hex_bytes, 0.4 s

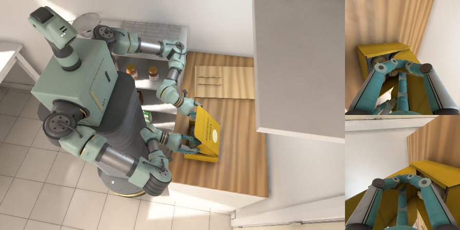R 97 961 346, 94 24 -24, -5 79 61, 0, tips 0 -7 146, 7 1 145, -8 5 147. L 122 949 524, 70 70 -11, 64 -56 53, 0, tips 0 7 146, 6 -1 145, -8 -5 147. Base. Camera 1099, -2 87 49, 100 2 0

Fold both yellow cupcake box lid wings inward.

8098047FE800800800FAD800800800800800800800800800807807800800800800F3880082D8168437E08407BE7D2835800800800
